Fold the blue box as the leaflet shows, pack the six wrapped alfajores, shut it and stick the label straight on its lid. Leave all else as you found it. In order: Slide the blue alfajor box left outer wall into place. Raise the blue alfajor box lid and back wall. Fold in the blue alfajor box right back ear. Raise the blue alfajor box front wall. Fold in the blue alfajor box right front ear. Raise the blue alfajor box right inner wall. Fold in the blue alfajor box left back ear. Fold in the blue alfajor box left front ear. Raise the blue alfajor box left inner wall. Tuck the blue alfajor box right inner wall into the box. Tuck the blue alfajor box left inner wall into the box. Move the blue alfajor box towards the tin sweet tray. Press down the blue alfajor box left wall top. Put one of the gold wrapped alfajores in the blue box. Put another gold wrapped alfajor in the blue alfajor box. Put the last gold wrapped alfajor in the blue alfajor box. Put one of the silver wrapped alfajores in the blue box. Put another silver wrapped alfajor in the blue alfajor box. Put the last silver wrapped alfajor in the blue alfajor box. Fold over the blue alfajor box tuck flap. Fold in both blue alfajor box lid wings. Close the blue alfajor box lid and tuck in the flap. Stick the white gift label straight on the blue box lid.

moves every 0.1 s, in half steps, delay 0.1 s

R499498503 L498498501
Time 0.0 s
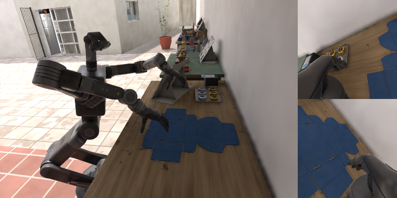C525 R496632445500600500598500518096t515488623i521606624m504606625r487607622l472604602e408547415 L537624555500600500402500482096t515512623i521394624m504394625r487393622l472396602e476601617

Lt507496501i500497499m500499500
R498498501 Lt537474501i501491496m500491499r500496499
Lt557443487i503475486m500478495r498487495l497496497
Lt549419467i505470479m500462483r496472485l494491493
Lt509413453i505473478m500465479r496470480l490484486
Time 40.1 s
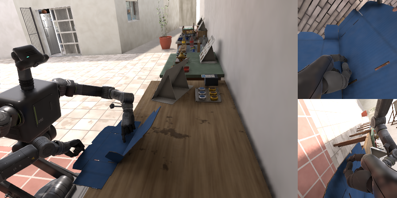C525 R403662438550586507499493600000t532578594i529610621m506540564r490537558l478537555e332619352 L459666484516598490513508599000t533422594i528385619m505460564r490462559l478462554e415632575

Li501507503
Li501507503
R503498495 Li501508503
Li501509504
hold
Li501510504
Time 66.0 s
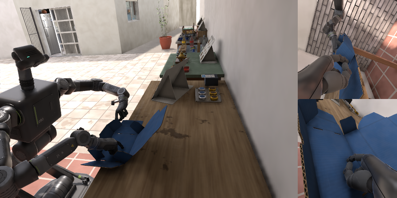C525 R441667444511599508584486553000t532577595i529610621m506540564r490537558l478537555e366624365 L450662516533580450537538585000t533422594i530391622m505460564r490462559l478462554e386627608

L518484450504506507500
L509488448502506508500i499498500
L500492446504504507500i499498500
L494498446504504507500
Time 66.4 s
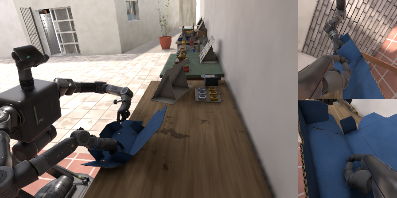C525 R441667444511599508584486553000t532577595i529610621m506540564r490537558l478537555e366624365 L453660507526583451539538584000t533422594i528391622m505460564r490462559l478462554e394630601

L486502448504506507500i500498499e526504475
L479506452502506508500e523504477
L472512458504506507500i500497499
L466516463504506507500i500498499
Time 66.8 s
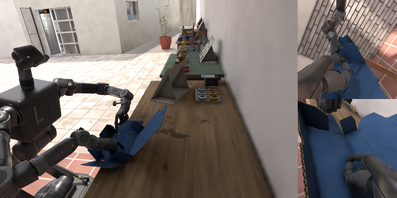C525 R441667444511599508584486553000t532577595i529610621m506540564r490537558l478537555e366624365 L450661497520585452540538583000t533422594i528390622m505460564r490462559l478462554e400632596

Ri496469505 L466516472504506507500
L472514480i501498499
L485506489501502504500i501499499
L495498497
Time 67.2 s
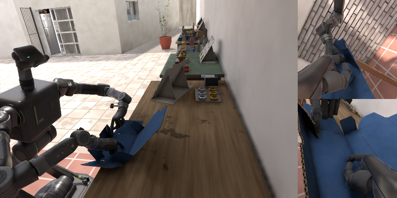C525 R441667444511599508584486553000t532577595i529610621m506540564r490537558l478537555e367625365 L444664493515587453541538583000t533422594i528389621m505460564r490462559l478462554e402633593

L509478504i501500500
L519458510i501500500
L520432522i501501500
L517418533i501501500
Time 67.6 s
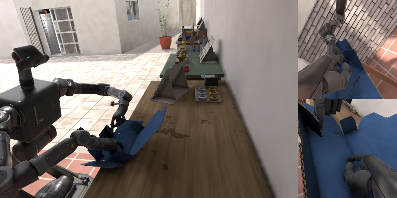C525 R441667444511599508584486553000t532577595i529610621m506540564r490537558l478537555e367625365 L446659494515587453541538583000t533422594i529389621m505460564r490462559l478462554e402632593

L515422548e496460524
L512442561501498498500i500500501
L505470581499492490500
L493492599499484482500
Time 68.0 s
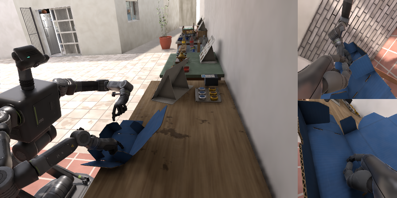C525 R441667444511599508583486553000t532577595i529610621m506540564r490537558l478537555e367625365 L449646504516587453541537583000t533422594i529389621m505460564r490462559l478462554e401626597

L483510608500478475500
L479516609503474472500
Ri496469505 L477522603505474470500
L477526593507476471500
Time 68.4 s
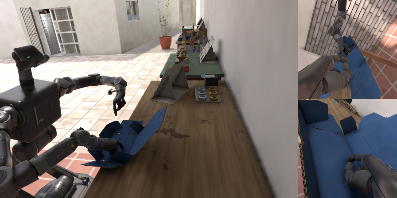C525 R441667444511599508584486553000t532577595i529610621m506540564r490537558l478537555e367625365 L446647526537583458533531589000t533422594i529390622m505460564r490462559l478462554e383617613

L482538575512480474500
L488550557516484481500
L496572532512490489500
L500584516
